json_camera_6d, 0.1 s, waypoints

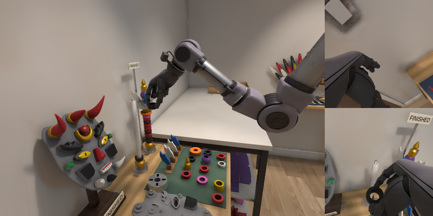R -35 -16 644, -25 97 0, -58 -15 80, 20, tips 14 20 124, 22 66 126, 5 44 63, -12 42 56, -28 39 51. L -309 243 23, 6 95 30, 94 5 -34, 96, tips 15 12 123, 26 -105 124, 5 -106 125, -16 -106 122, -40 -102 103. Base. Camera 500, -6 -95 -30
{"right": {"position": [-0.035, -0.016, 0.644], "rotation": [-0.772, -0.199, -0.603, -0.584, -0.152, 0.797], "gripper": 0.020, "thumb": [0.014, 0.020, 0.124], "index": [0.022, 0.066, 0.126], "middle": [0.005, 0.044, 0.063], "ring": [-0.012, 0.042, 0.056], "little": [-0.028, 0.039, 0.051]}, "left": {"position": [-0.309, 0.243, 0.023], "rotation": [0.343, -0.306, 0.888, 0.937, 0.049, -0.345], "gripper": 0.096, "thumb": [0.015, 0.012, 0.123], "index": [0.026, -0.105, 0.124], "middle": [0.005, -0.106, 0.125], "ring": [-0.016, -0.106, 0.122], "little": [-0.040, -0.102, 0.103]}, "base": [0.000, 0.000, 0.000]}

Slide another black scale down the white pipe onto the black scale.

{"right": {"position": [-0.102, -0.065, 0.677], "rotation": [-0.834, -0.227, -0.503, -0.472, -0.179, 0.863], "gripper": 0.006, "thumb": [0.017, 0.038, 0.120], "index": [0.021, 0.048, 0.120], "middle": [0.005, 0.044, 0.063], "ring": [-0.011, 0.041, 0.057], "little": [-0.027, 0.039, 0.051]}, "left": {"position": [-0.308, 0.243, 0.022], "rotation": [0.343, -0.307, 0.888, 0.937, 0.048, -0.345], "gripper": 0.096, "thumb": [0.015, 0.012, 0.123], "index": [0.026, -0.105, 0.124], "middle": [0.005, -0.106, 0.125], "ring": [-0.016, -0.106, 0.122], "little": [-0.040, -0.102, 0.103]}, "base": [0.000, 0.000, 0.000]}
